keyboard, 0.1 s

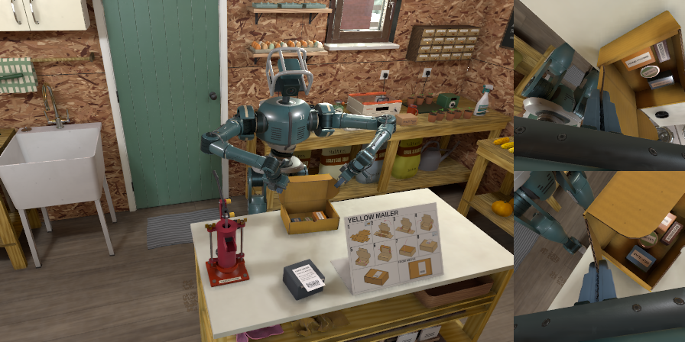R 133 910 1409, 25 86 44, 87 0 -49, 2. L 417 910 1473, -40 87 30, -59 0 -81, 2. Base. Camera 1090, 2 50 87, 100 -3 0

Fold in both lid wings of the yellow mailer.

R> d7 s2 q8 x2 L> a6 s4 e8 x2
